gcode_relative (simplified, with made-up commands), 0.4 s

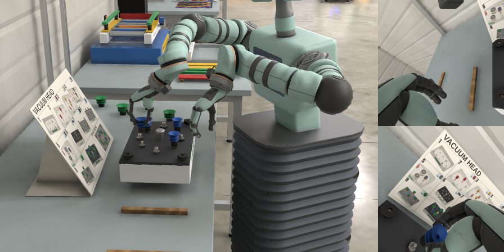R 585 91 189, 0 0 -100, 81 -58 0, 23, tips 13 22 105, 20 56 105, 5 57 106. L 472 291 218, 0 0 -100, -91 -41 0, 43, tips 13 -11 104, 20 -67 105, 5 -67 105. Base. Camera 1005 1497 750, -35 -86 -37, -93 38 0

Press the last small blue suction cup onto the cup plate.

T1 G91 G1 X-0.8 Y-0.4 Z-13.5 A0.0 B0.0 C0.0 S20.1
T2 G91 G1 X0.0 Y0.0 Z0.0 A0.0 B0.0 C0.0 S43.0
